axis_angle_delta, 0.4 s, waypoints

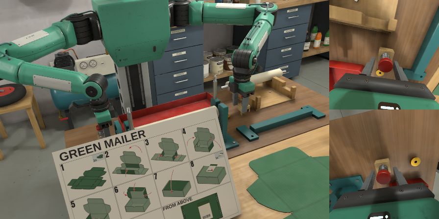R 496 -262 827, 0 0 -100, -100 0 0, 54. L 547 294 829, -1 0 -100, 100 1 -1, 54. Base. Camera 1369 -317 1420, -82 28 -51, 36 93 -8

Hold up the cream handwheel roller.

right position: 0.6 0.7 11.9; rotation: -0.71 -0.71 0.00 0.2
left position: 0.0 0.0 10.5; rotation: -0.03 0.00 -1.00 22.3
base: 0.0 0.0 0.0
